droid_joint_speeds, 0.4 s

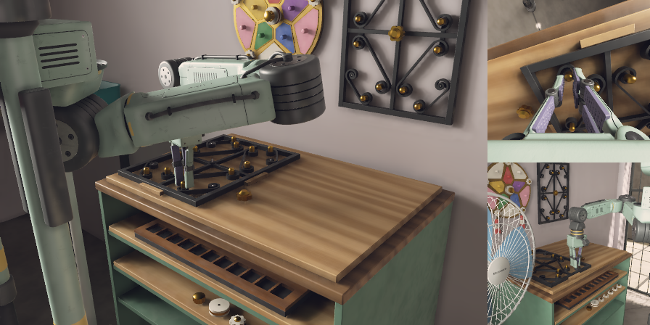R joints 55 100 -86 139 99 -85 100, 531 83 50, 0 0 -100, 28 96 0, 15. Torso joints 620. Base. Camera -136 -697 477, 70 62 -36, 66 -75 -2

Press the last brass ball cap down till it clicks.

[0.00, 0.01, 0.03, 0.00, 0.03, -0.01, 0.00, 0.80, 0.000, 0.000, 0.000, 0.000]
